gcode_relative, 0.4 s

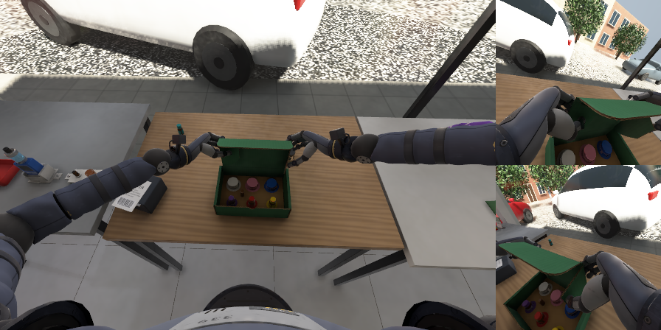R 534 -123 184, -12 70 -71, 98 20 3, 51, tips 15 14 125, 21 80 125, 4 81 125, -12 81 122, -27 83 109. L 560 64 172, 0 -86 -51, -100 2 -4, 3, tips 17 -41 120, 20 -59 123, 4 -60 123, -13 -61 122, -28 -62 109. Base. Head 0 54. Camera 122 2 709, 58 0 -81, 0 -100 0

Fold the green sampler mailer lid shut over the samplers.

T1 G91 G1 X-18.5 Y2.0 Z-11.8 A-0.5 B-10.2 C1.8 S50.6
T2 G91 G1 X-12.1 Y-2.4 Z-2.1 A-0.7 B-10.3 C0.0 S0.0
T2 M100 (thumb) -0.2 -2.0 -0.5
T2 M100 (index) 0.0 1.2 -0.7
T2 M100 (middle) -0.1 1.5 0.2
T2 M100 (ring) -0.1 3.3 -1.6
T2 M100 (little) 0.0 1.9 -0.5
